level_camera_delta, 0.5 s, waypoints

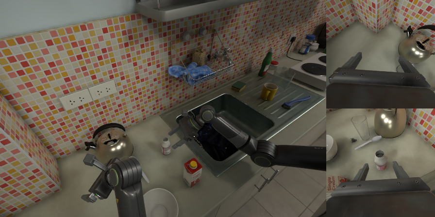R 16 668 527, -75 65 -16, -20 0 98, 71. L -253 564 280, -66 71 26, 37 0 93, 110. Camera 759, -3 66 75, 100 5 0

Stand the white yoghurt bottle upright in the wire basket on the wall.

R450540490500501501494 L500500500
